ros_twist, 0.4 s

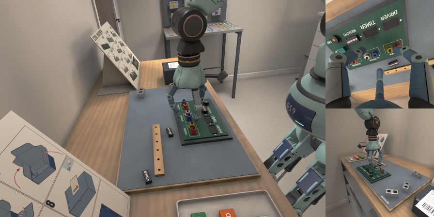R 475 63 77, 0 0 -100, 77 64 0, 71, tips 0 -44 147, 38 22 147, -37 22 147. Base. Camera 567 591 417, -1 -85 -52, -99 7 -9

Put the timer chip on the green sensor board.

twist: {linear: {x: 0.140, y: 0.170, z: 0.006}, angular: {x: 0.00, y: 0.00, z: 0.51}}
gripper: {position: 0.073}
thumb: {thumb_x: 0.000, thumb_y: 0.000, thumb_z: 0.000}
index: {index_x: 0.000, index_y: 0.000, index_z: 0.000}
middle: {middle_x: 0.000, middle_y: 0.000, middle_z: 0.000}
cmd_vel: {linear: {x: 0.000, y: 0.000}, angular: {z: 0.000}}
